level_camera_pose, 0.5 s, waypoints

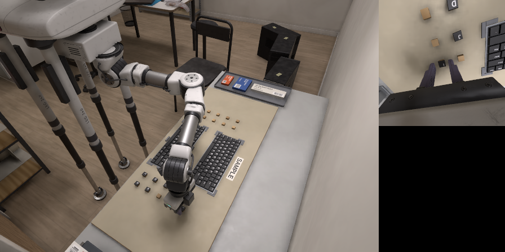R -64 771 371, 0 100 0, 56 0 83, 32. Base. Camera 807, -4 71 70, 100 5 0
R484693343500600500556500583032 B500500500

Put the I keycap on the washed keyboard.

R484694343500600500555500583015
